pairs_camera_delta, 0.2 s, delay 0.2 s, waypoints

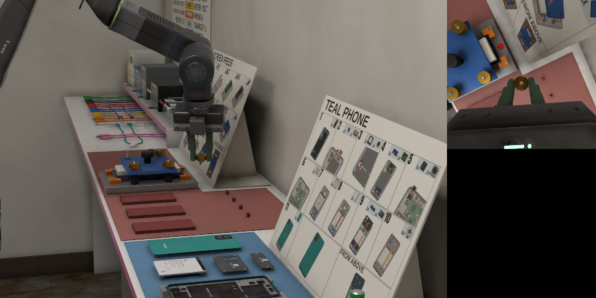R -51 13 1705, 3 86 52, 99 3 -10, 26. Base. Camera 498, 1 -97 -23

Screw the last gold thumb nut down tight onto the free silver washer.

position x=-93 y=-24 z=+19 rotation rx=+0.1 ry=+2.8 rz=+1.0 grip=-26 | base forward=+0 left=+1 turn_left=+0.0
